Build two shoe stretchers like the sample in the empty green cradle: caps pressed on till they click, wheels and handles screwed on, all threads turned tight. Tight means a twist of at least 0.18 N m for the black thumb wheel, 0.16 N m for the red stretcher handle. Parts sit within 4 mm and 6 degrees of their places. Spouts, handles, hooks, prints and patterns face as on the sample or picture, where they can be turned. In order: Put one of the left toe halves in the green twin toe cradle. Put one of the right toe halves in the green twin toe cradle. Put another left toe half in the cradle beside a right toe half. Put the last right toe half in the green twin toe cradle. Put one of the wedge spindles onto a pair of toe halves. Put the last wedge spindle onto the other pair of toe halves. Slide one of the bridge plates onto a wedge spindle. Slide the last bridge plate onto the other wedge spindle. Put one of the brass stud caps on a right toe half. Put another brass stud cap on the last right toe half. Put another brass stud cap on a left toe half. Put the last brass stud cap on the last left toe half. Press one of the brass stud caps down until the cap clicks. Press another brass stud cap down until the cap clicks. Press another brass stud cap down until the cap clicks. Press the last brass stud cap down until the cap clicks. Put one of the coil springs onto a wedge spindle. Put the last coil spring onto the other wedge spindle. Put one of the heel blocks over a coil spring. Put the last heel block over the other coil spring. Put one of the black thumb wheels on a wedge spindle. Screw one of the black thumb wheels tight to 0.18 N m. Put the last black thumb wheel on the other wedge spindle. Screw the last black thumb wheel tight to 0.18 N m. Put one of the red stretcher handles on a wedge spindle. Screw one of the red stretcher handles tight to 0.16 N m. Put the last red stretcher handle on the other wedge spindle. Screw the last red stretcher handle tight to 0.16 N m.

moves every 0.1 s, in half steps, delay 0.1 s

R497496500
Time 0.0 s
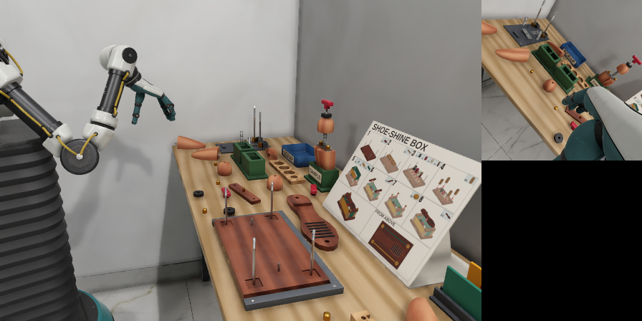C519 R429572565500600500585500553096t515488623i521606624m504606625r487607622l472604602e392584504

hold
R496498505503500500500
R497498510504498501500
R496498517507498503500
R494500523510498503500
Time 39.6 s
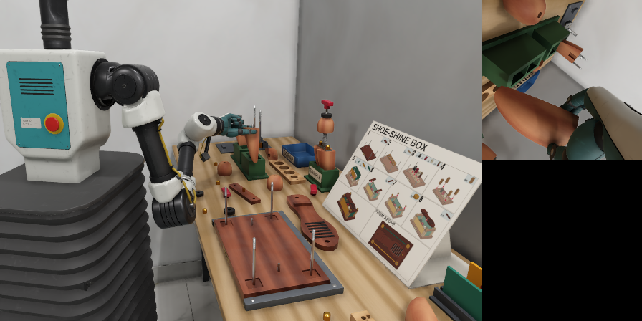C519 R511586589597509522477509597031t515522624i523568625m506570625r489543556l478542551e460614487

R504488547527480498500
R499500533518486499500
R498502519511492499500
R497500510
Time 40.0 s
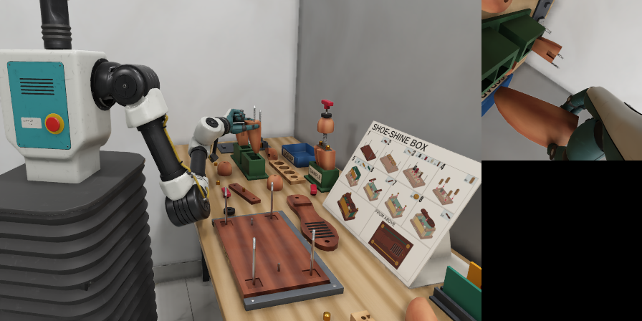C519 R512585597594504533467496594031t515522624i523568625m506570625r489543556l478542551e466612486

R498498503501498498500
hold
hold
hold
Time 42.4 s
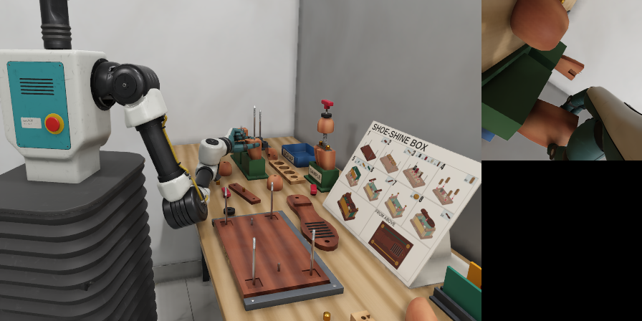C519 R513604599594504534466498594031t515522624i523568625m506570625r489543556l478542551e464612484

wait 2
R497496500t501519495i500493498m499491497
Rt500506499i500498500m500497499
Rt500499500i500501500m500501500
Rt500497500i500503500m500503500
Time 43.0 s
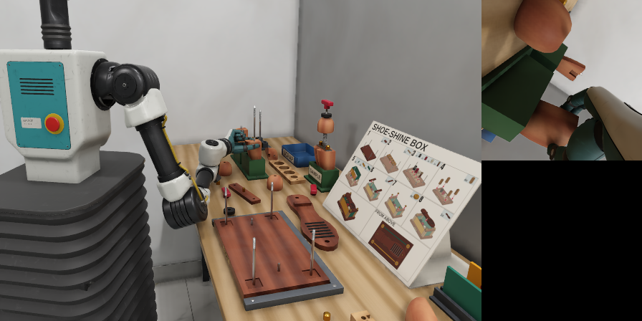C519 R513604599594504535465498594033t515521624i523569625m506570625r489543556l478542551e464612483

Rt500495500i500505500m500506500
Rt500489500i500513500m500513500r500498504l500498504
Rt500491500m500510500r500499503l500499503
Rt500495500i500507500r500498507l501498505
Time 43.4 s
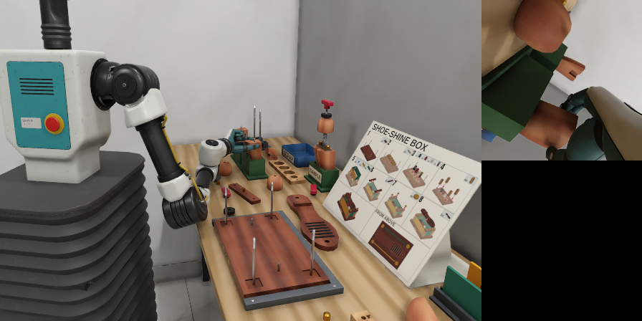C519 R512604599594504535465498594051t515513624i523578625m507579625r490542558l478541553e464612483

Rr500499504l501500503
Rt500501500r500500504l500500503
R497496498r500500502l500500502
R491490495i501500500r500500502
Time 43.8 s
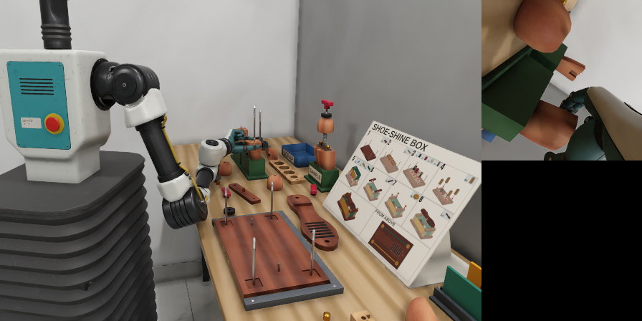C519 R512604599594504535465498594056t515511624i523582625m506583625r490541563l478540557e464612483

R482482493r500500502l501500501
R471470492r500500502l501500501
R463462488r500499501
R466466488
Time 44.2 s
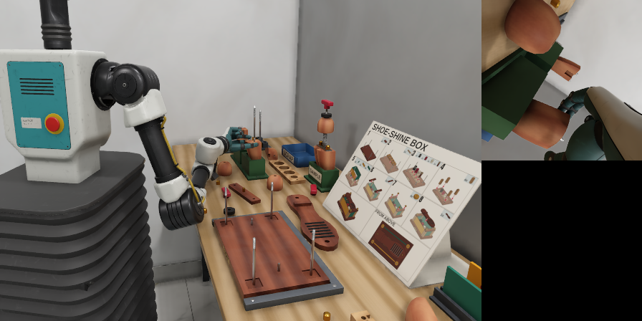C519 R508600598594504535465498594056t515511624i524582625m506583625r490541566l479540559e458614483

R476476491l500499501
R488486496
hold
hold
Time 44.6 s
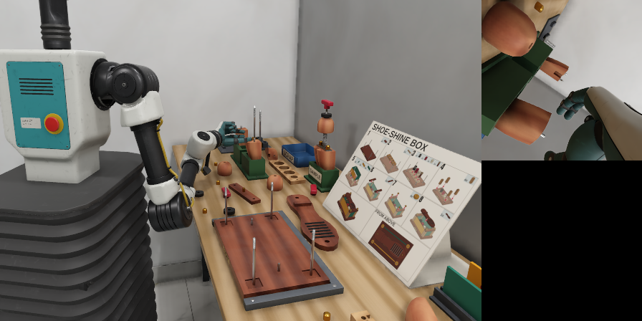C519 R504596596594504535465498594056t515511624i524582625m506583625r490540566l478539560e455615483

hold
hold
hold
R497498500
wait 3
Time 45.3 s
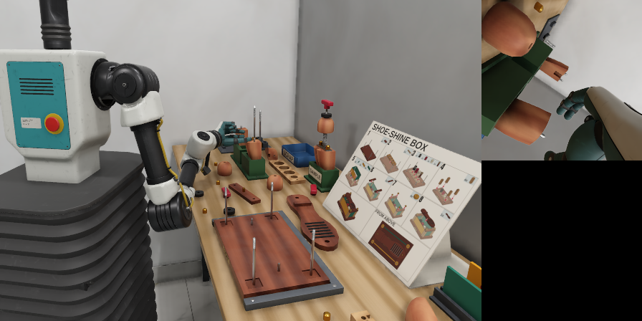C519 R504597596594504535466498594056t515511624i524582625m506583625r490540566l478539560e454615484

R498492506502504504500t501503500i500498500m500499500
R498488512507508511500t501511500i499495500m500495500r500500499l501501498
R500480523515514520500t500504500i499498500m500498500r501500500l501500500
R501472531520520529500t500511498i499494499m500494499r500501498l500500498
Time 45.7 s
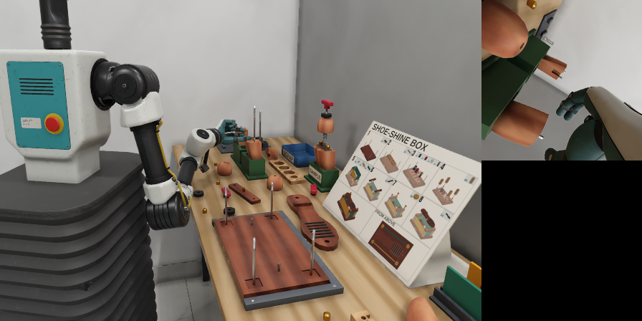C519 R505595599595510529471490595046t515518624i523579625m506579625r490540565l479539559e451616490

R504468539527524537500t500496500i500501500m500500501r500500501l500500501
R508468547532528543500i501501500m500501500
R514474550537530547500t500493501
R517482549538530546500m500501500
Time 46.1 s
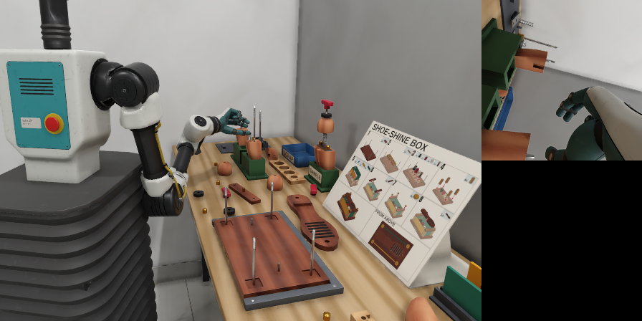C519 R507590608593535516498464593049t515515624i524579625m507579625r490540566l479539559e446616510

R524492547539528547500
R529502547541526548500
R533514545541526548500
R536522542541526548500
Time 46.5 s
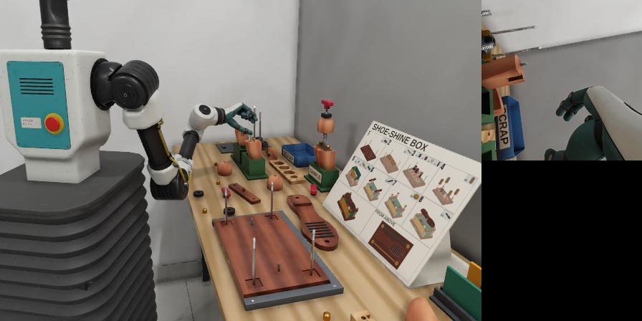C519 R513592618578561512532444576050t515514625i524579625m507580625r490540566l479539560e449610525

R537526540540526550500
R538528538538526548500
R538528538538528548500
R538528538537528550500
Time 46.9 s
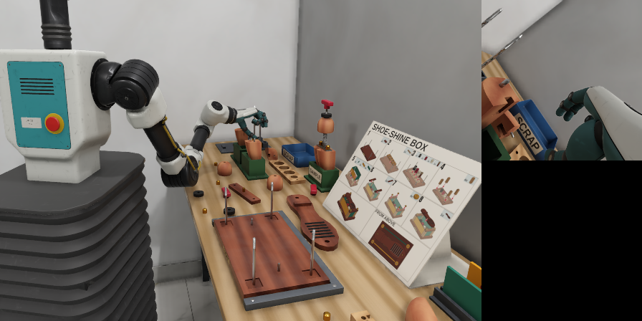C519 R521600627555582519566444550050t515514625i524579625m507580625r490540566l479539560e456604534

R538528538537528550500
R538530538535530549500
R537532537535530549500
R535532536535528546500
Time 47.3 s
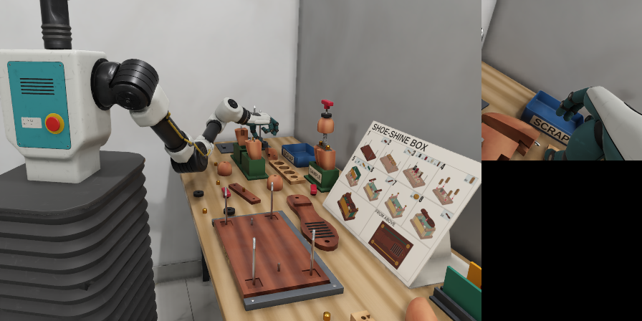C519 R528608637528590534591464520050t515514625i524579625m507580625r490540566l479539560e462595544

R532528531533526539500
R524524524528520532500
R517516517520514523500
R510506510512508514500
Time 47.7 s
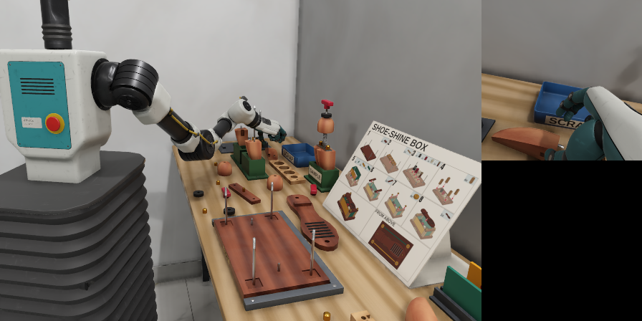C519 R534614643512587548599487500050t515514625i524579625m507580625r490540566l479539560e466589549

R502500504
hold
hold
hold
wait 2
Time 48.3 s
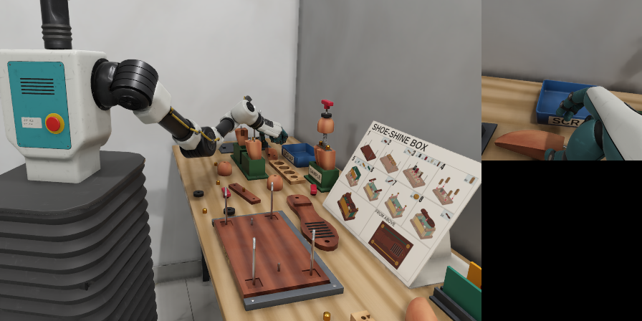C519 R534615644510586550599489499050t515514625i524579625m507580625r490540566l479539560e466588549

hold
R498494496
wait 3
R498506499
R498518499502500501500
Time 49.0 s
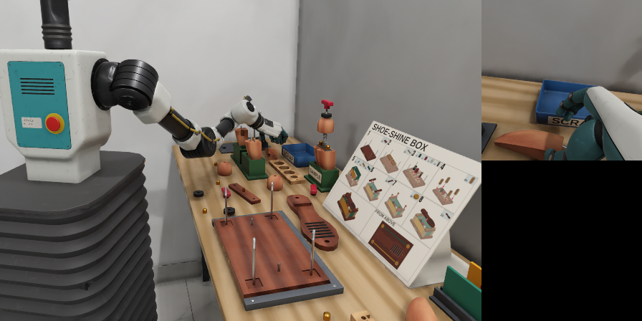C519 R534615644510586550599489499050t515514625i524579625m507580625r490540566l479539560e466588549

R498530499
R498536499
R497536498501500498500
R497534498
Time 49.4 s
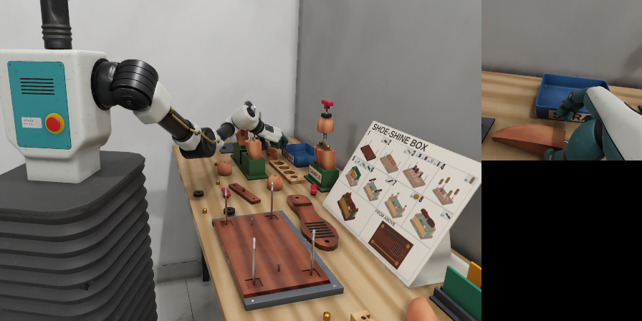C519 R535622644509586550599490499050t515514625i524579625m507580625r490540566l479539560e466589549

R497528498
R498520499
R497508498
hold
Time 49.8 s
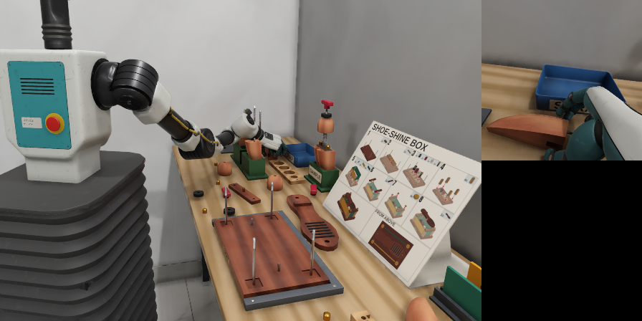C519 R534629644510586551599489499050t515514625i524579625m507580625r490540566l479539560e465589549

hold
R498496499t500507500i500494500m500494500
Rt500513500i500488500m500488500
Ri500488500m500488500
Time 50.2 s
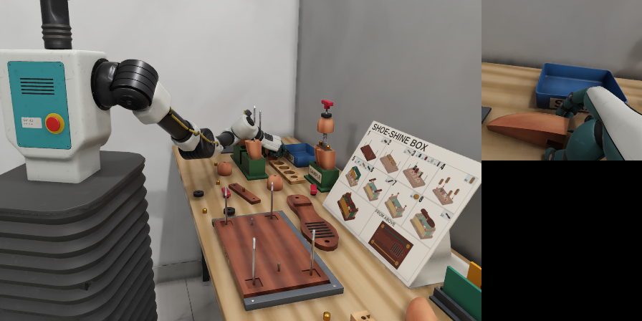C519 R534629644510586551599489499039t515520625i524574625m507574625r490540566l479539560e465589549

Rt500507499i499497500m500497499r500500499l500500499
Rt501520495i498493498m499494497r500500497l500500498
Rt503532489i498488496m499489494l501500497
R497494498t503531489i498485496m499487495r500500497
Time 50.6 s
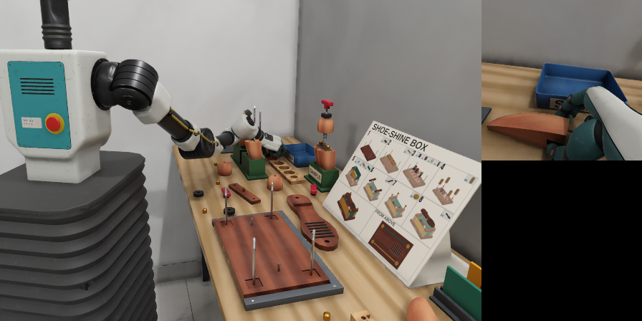C519 R534629644510586551599489499034t516524624i524572625m506572625r490540564l479539558e465589549

R498488496t502531489i498482495m500483494r500500497l501501497
R500478497t501526491i498481495m500482494r500500497
R498462499r500500497l500500498
R497452498t501526491r500500497l500500498
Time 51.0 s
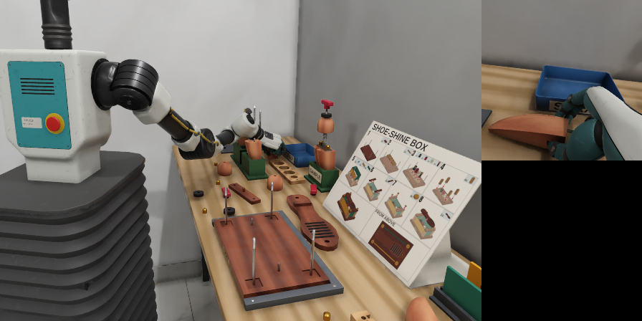C519 R534625644510586551599489499029t516527623i523571625m506572625r490540560l479540555e466589548

R497454498
R498468499t501526491i499483495m499484494r500501498l500501498
R498480499
Rt501525492i498484496r500501498l500501498
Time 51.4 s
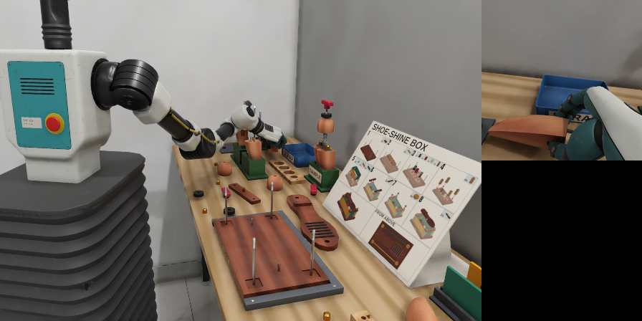C519 R534619644510586551599489499029t515527623i524571625m506572625r490541558l478541552e466589549

hold
hold
R495490496498496496500t502524492r499502499l500501500
R492480494495492491500
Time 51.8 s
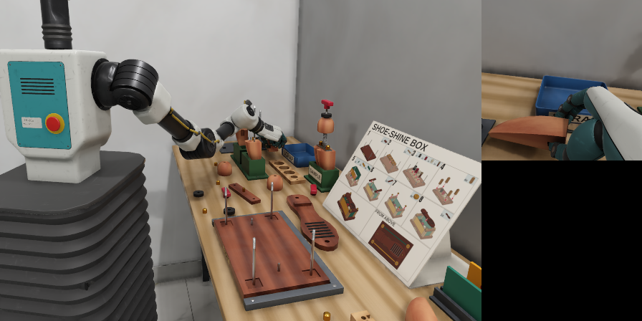C519 R534619644510586550599488500029t515527623i523571625m506572625r490541556l478541551e466589548

R488468490488486483500t502523493i499485496m500485495
R483456486482478475500
R479446481477470468500
R478436477474464462500
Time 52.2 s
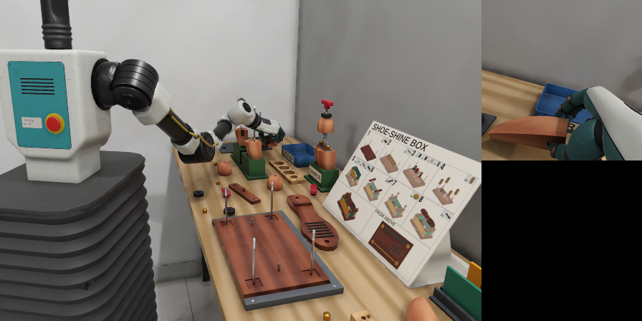C519 R532611641518589541594472518029t515527623i524570625m506572625r490543556l478542551e465593545

R478434473473460458500
R479436468471458456500
R479438463471458456500
R477442461473458458500
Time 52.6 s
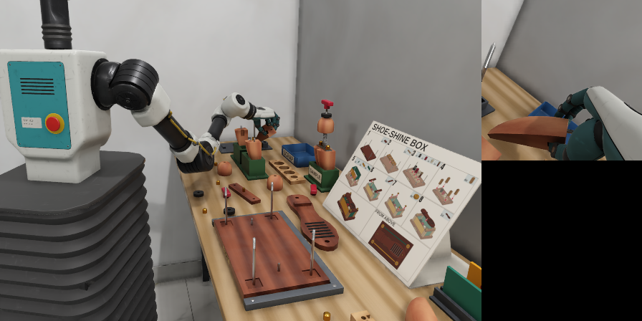C519 R528598634536588531572453551029t515527623i524570625m506572625r490543556l478542551e466598538

R474446459474458456500
R468450457472460455500
R465456457471462456500
R461464459468460457500
